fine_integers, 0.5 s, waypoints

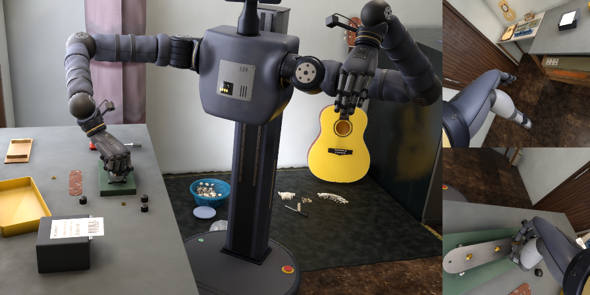R 506 -174 37, 0 -1 -100, -1 100 -1, 1, tips 18 34 106, 18 57 108, 7 44 64, -9 41 57, -21 40 52. L 373 410 346, 0 0 -100, -100 0 0, 96, tips 15 12 123, 21 -106 124, 4 -106 125, -13 -107 122, -28 -104 102. Camera 1607 669 740, -83 -39 -40, -45 89 6
50572,-17443,3724,81,-31393,105,111,1767,3448,10584,1835,5729,10819,673,4389,6448,-945,4115,5706,-2122,4022,5207,37348,41019,34612,22204,-22210,4,9600,1502,1198,12309,2111,-10566,12424,401,-10620,12530,-1255,-10691,12154,-2816,-10437,10222

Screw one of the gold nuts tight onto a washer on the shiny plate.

50687,-17583,3699,-9815,-29853,104,0,1806,3971,10335,1962,5051,10456,672,4439,6344,-1006,4273,5556,-2134,4148,5082,37415,41032,34570,22225,-22191,-3,9600,1502,1198,12309,2111,-10566,12424,401,-10619,12530,-1256,-10690,12154,-2816,-10436,10222
